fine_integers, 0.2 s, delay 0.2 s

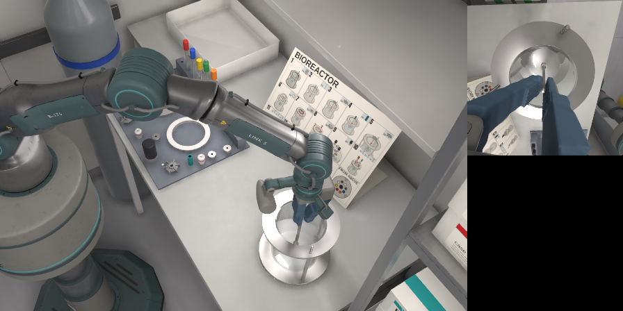R 331 -648 194, -1 0 -100, -73 69 1, 7. Base. Camera -244 -837 1223, 50 34 -80, 56 -83 0
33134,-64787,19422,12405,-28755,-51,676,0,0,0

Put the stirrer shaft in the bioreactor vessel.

33143,-64754,19380,12429,-28798,-89,4685,-1,1,0
